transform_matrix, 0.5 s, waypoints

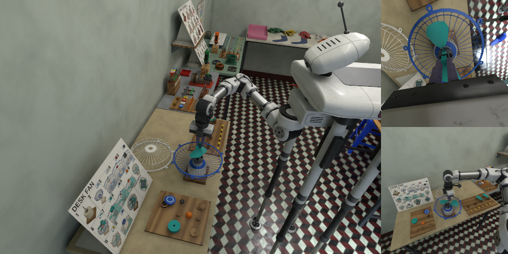R 660 13 209, 0 0 -100, -96 29 0, 13. Base. Camera 732 970 1044, -1 -79 -61, -100 -2 5
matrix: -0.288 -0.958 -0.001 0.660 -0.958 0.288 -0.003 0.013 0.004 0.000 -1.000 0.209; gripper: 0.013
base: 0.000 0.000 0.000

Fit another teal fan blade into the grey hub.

matrix: -0.200 -0.980 0.003 0.670 -0.980 0.200 -0.001 0.051 0.000 -0.003 -1.000 0.176; gripper: 0.000
